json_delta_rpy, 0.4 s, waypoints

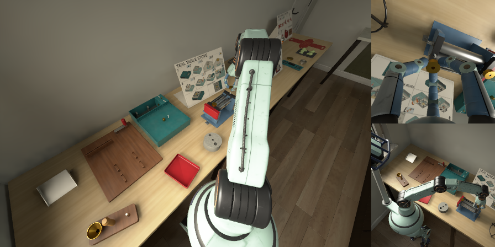R 350 -537 180, -1 0 -100, 18 98 0, 22, tips 0 -19 147, 17 10 146, -15 9 146. Base. Camera 25 158 700, 46 -43 -78, -69 -73 0

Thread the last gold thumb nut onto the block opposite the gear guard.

{"arm": {"position": {"x": 0.2, "y": 0.7, "z": -4.4}, "rotation": {"roll": -0.1, "pitch": -0.1, "yaw": 0.1}, "grip": 0.05, "thumb": {"thumb_x": 0.0, "thumb_y": 11.3, "thumb_z": -4.8}, "index": {"index_x": -13.8, "index_y": -7.3, "index_z": -6.6}, "middle": {"middle_x": 11.4, "middle_y": -8.4, "middle_z": -6.0}}, "base": {"forward": 0.1, "left": 0.3, "turn_left": 0.0}}
